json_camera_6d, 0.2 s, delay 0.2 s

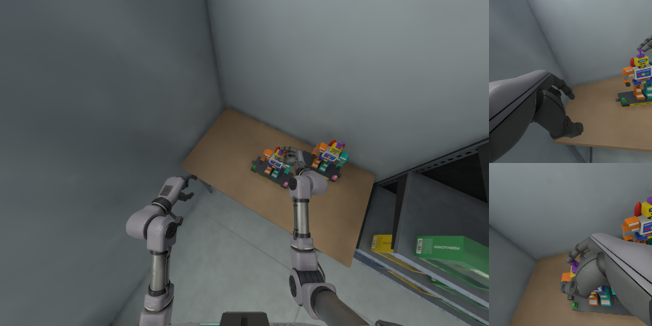R 168 -40 762, -75 -21 63, 59 -65 48, 23, tips 15 22 125, 23 77 127, 5 44 74, -11 40 66, -27 38 59. L -214 95 667, 29 8 95, -7 100 -7, 32, tips 15 -14 124, 23 -78 126, 5 -43 74, -11 -40 66, -27 -38 59. Base. Head 0 66. Camera 979, 0 -41 -91
{"right": {"position": [0.168, -0.040, 0.762], "rotation": [-0.304, -0.734, -0.608, 0.591, -0.646, 0.483], "gripper": 0.023, "thumb": [0.015, 0.022, 0.125], "index": [0.023, 0.077, 0.127], "middle": [0.005, 0.044, 0.074], "ring": [-0.011, 0.040, 0.066], "little": [-0.027, 0.038, 0.059]}, "left": {"position": [-0.214, 0.095, 0.667], "rotation": [0.954, 0.051, -0.295, -0.073, 0.995, -0.065], "gripper": 0.032, "thumb": [0.015, -0.014, 0.124], "index": [0.023, -0.078, 0.126], "middle": [0.005, -0.043, 0.074], "ring": [-0.011, -0.040, 0.066], "little": [-0.027, -0.038, 0.059]}, "base": [0.000, 0.000, 0.000], "head": [0.001, 1.153]}

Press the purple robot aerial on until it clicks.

{"right": {"position": [0.170, -0.044, 0.751], "rotation": [-0.306, -0.737, -0.603, 0.598, -0.642, 0.481], "gripper": 0.023, "thumb": [0.015, 0.022, 0.125], "index": [0.023, 0.075, 0.126], "middle": [0.005, 0.044, 0.074], "ring": [-0.011, 0.040, 0.065], "little": [-0.027, 0.038, 0.060]}, "left": {"position": [-0.213, 0.095, 0.667], "rotation": [0.954, 0.051, -0.296, -0.073, 0.995, -0.066], "gripper": 0.032, "thumb": [0.015, -0.015, 0.124], "index": [0.023, -0.078, 0.126], "middle": [0.005, -0.043, 0.074], "ring": [-0.011, -0.040, 0.066], "little": [-0.027, -0.038, 0.059]}, "base": [0.000, 0.000, 0.000], "head": [0.001, 1.153]}
